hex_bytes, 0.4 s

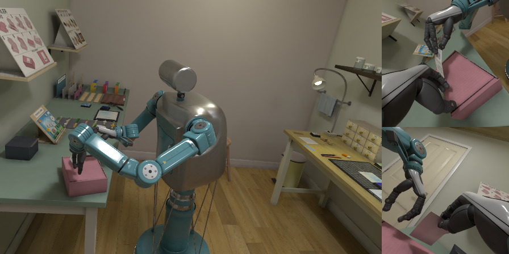R -380 593 1216, -64 60 -48, -55 -79 -26, 0, tips 15 40 124, 21 49 125, 4 52 126. L -370 650 1090, 0 100 0, 49 0 -87, 34, tips 15 -22 124, 21 -71 125, 5 -71 125. Base. Camera 1570, 5 34 94, 99 -16 0

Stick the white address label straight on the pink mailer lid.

8567F17F57826C58F9FFF8008008008008008008008008007EA8767CB8027FD819A63800800800800800800800800800800800800
